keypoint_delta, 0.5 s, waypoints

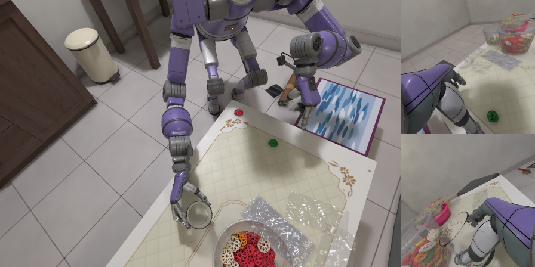R -83 658 106, 63 43 -65, -72 0 -70, 70, tips 14 5 125, 21 93 128, 4 88 126, -12 90 122. L 259 592 413, -26 96 -13, -45 0 89, 72, tips 15 12 123, 15 -106 124, 6 -43 74, -10 -41 66. Camera 752, -9 85 52, 99 11 0

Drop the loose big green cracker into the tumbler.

R548482569513500563574500554t503528497i500493501m501487498r500500500 L501500501500500494497500503t500500500i500500500m500500500r500500500
